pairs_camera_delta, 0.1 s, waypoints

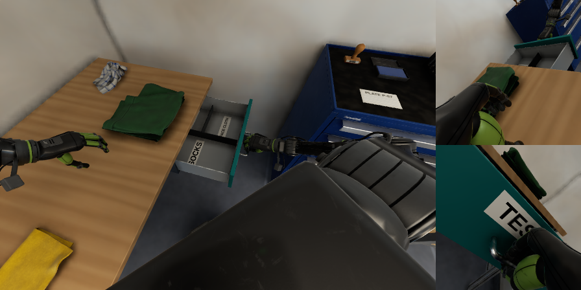R 152 22 836, -31 27 91, -86 -50 -14, 0, tips 15 43 122, 20 52 123, 5 53 124, -13 60 124, -28 61 109. L -407 40 546, 15 41 90, -68 70 -21, 60, tips 15 -9 124, 21 -84 125, 4 -84 125, -13 -85 122, -28 -87 109. Base. Head -31 57. Camera 1383, 0 -54 -84

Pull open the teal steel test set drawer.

R: position x=+22 y=+4 z=-5 rotation rx=+2.7 ry=+3.0 rz=+3.3 thumb thumb_x=+6 thumb_y=+25 thumb_z=-13 index index_x=+0 index_y=-12 index_z=-6 middle middle_x=+0 middle_y=-7 middle_z=-3 ring ring_x=+1 ring_y=-10 ring_z=-4 little little_x=+0 little_y=-2 little_z=-1 | L: position x=-1 y=+1 z=+0 rotation rx=-0.1 ry=-0.1 rz=+0.1 grip=-1 thumb thumb_x=+0 thumb_y=-1 thumb_z=+0 index index_x=+0 index_y=+0 index_z=+0 middle middle_x=+0 middle_y=+0 middle_z=+0 ring ring_x=+0 ring_y=+0 ring_z=+0 little little_x=+0 little_y=+1 little_z=+0 | base forward=+0 left=+0 turn_left=+0.0 | head pan=+0.7 tilt=-0.4
